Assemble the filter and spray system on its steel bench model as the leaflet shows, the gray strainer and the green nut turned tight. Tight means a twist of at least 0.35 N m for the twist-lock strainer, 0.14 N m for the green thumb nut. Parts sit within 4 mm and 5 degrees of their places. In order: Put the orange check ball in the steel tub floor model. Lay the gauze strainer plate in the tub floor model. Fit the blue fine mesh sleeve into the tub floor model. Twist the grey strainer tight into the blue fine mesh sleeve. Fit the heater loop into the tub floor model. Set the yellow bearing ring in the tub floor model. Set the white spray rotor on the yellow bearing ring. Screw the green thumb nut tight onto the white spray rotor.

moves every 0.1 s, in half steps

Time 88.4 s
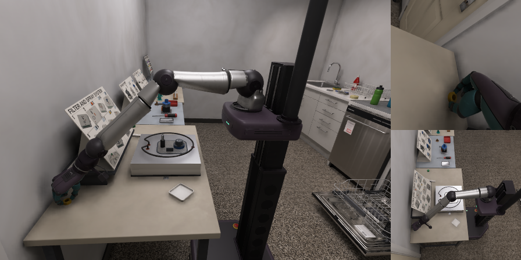C523 R384643400474594521436499424010t514530624i515567626m506543573r490540565l478539559e471537449

R505498504m500500497r500500497l501501497
R505488504t501512497m500500497r500500497l501500497
R505470504m500500497r500500497l500500498
R504446501t501510498i502489497m500500497r500500497l500500498
R504432501t500507498i501493498m500500497r500500497l500500498
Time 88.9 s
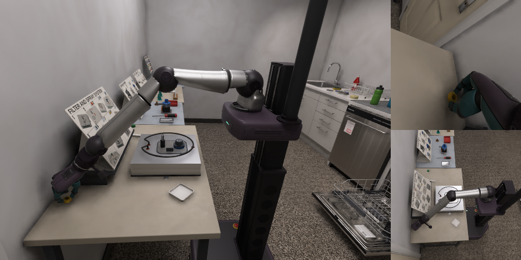C523 R385640401474594522436500423010t515530624i515566625m507543568r490540560l479540555e471533449

R504430501t500506499i501494499m500500497r500501498l500501498
R503444503m500501498l500501499
R501464502m500501500l500501500
Rr499501501l500500501
hold
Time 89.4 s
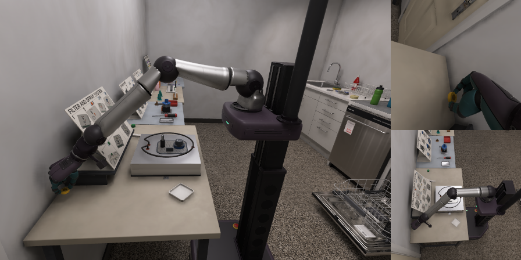C523 R385630401474594522436500423011t514529625i515566626m507544566r490541559l478541553e472525450

hold
hold
R526472518500498500500
R550444537500494500500
R578412557499492502500
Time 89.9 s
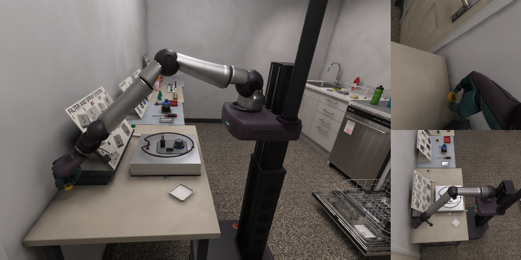C523 R387627402474594522437500423011t514529625i515566626m507544566r490542559l478540554e473519451

R595394570500490500500t501507498i501493498m500500501
R607388577500490500500t501508498i501492498r500500499
R614388583501490498500t501509498i501491498m500500499l501501499
R621398587501490498500t501510497i501490497m500500498r500501498l500501498
R626410591501490498500t501511497i501488497m500500497r500501498
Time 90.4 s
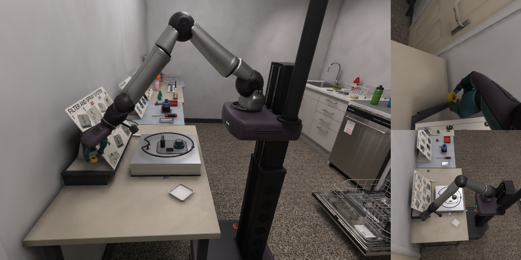C523 R407605417471594519442499419010t514530624i515566626m507544565r490542558l478541553e485488458

R633434597501488498500t502513497i502487497m500501498r500501498
R637460604501488498500i502488497l500500499e577414552
R634480616501488498500e568434554
R627494628501490498500m500500499e560450562
R613502639498490499500e549466578
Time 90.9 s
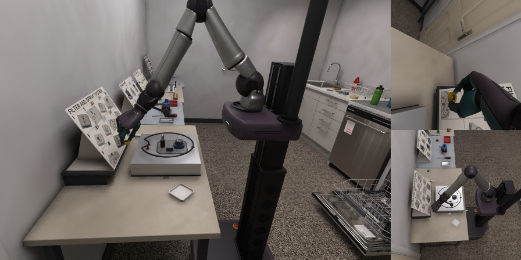C523 R432596438470594518448499414010t515530625i515566626m507545563r490543556l478541551e500470469

R604506649498490499500
R597512651498488499500
R595520653501488498500
R593526652501488498500
R590528647501490498500
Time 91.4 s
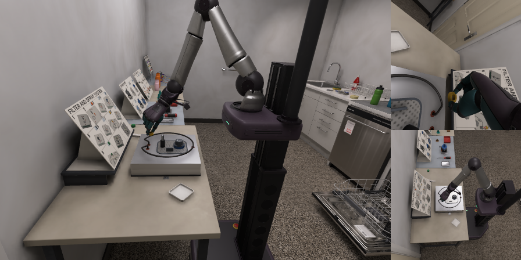C523 R453600472468594515456499410010t515530625i515566626m507545562r490543556l478541551e507467485

R579524628
R564518600t501512496r500501499
R541512563
R522506533500498500500t500508498i501491498
Rt500505499i501494499m500500501r500499501l501500501
